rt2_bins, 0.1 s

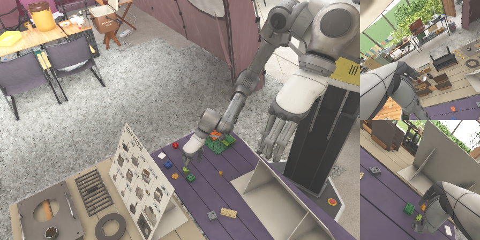R 532 -342 80, 2 -1 -100, 99 -17 2, 28, tips 14 20 134, 16 81 136, 6 47 80, -11 43 71. L 660 45 623, 0 0 -100, -100 0 0, 104, tips 9 10 133, 25 -112 135, 7 -113 135, -11 -113 131. Base. Camera 1090 192 1057, -51 -54 -67, -68 73 -7

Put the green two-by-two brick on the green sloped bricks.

0 129 128 128 128 128 128 188 128 128 128 128 128 128 128 128 128 128 128 128 128 128 128 128 128 128 0 128 128 128 128 128 128 128 128 128 128 128 128 128 128 128
